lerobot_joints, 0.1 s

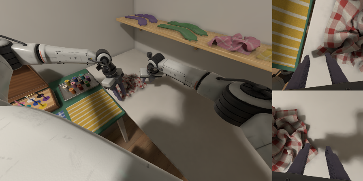R joints 83 -14 -99 44 -105 56 -144, 619 157 822, 40 24 -88, 48 -88 -2, 42. L joints 95 63 -109 110 -84 66 -46, 427 258 818, 2 -21 -98, 100 1 2, 42. Torso joints 313. Base. Head 24 49. Camera 141 32 1279, 60 26 -76, 41 -91 0
{"right_j1.pos": 83.3, "right_j2.pos": -14.0, "right_j3.pos": -98.5, "right_j4.pos": 44.2, "right_j5.pos": -104.8, "right_j6.pos": 56.5, "right_j7.pos": -144.3, "right_grip.pos": 33, "left_j1.pos": 95.5, "left_j2.pos": 63.1, "left_j3.pos": -109.2, "left_j4.pos": 109.6, "left_j5.pos": -84.4, "left_j6.pos": 66.2, "left_j7.pos": -45.8, "left_grip.pos": 33, "t1.pos": 313.1, "forward.pos": 0.0, "left.pos": 0.0, "turn_left.pos": 0.0, "pan.pos": 24.0, "tilt.pos": 49.3}

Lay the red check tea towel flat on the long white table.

{"right_j1.pos": 81.7, "right_j2.pos": -14.7, "right_j3.pos": -99.2, "right_j4.pos": 42.5, "right_j5.pos": -105.4, "right_j6.pos": 54.9, "right_j7.pos": -144.7, "right_grip.pos": 33, "left_j1.pos": 93.7, "left_j2.pos": 62.8, "left_j3.pos": -109.8, "left_j4.pos": 109.2, "left_j5.pos": -85.7, "left_j6.pos": 64.4, "left_j7.pos": -45.7, "left_grip.pos": 33, "t1.pos": 313.1, "forward.pos": 0.0, "left.pos": 0.0, "turn_left.pos": 0.0, "pan.pos": 23.9, "tilt.pos": 49.3}
